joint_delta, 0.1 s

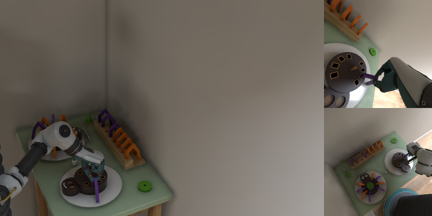R joints -19 15 118 -25 -83 48, 288 -392 104, -15 -20 -97, 69 -72 4, 0, tips 15 37 124, 16 57 125, 7 45 63, -10 43 56, -22 42 51. Torso joints 460. Base. Camera -668 -1060 1156, 77 35 -54, 45 -89 7

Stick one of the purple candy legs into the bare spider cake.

R500501500500500501501t500498500i500502500m500500500r500500500l500500500 B500500500
